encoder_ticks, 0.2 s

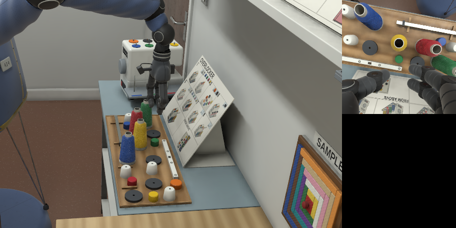R joints 135 31 -130 105 -68 33 48, 749 -211 170, -1 0 -100, -33 95 0, 34, tips 0 -29 177, 15 27 178, -15 27 178. Torso joints 471. Base. Camera 786 -1750 905, 1 90 -45, 100 3 8
3589,2403,572,3245,1274,2425,2591,34,0,-29,177,15,27,178,-15,27,178,471,0,0,2048

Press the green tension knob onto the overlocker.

3588,2405,573,3246,1274,2422,2592,34,0,-29,176,15,28,178,-15,28,178,471,0,0,2048
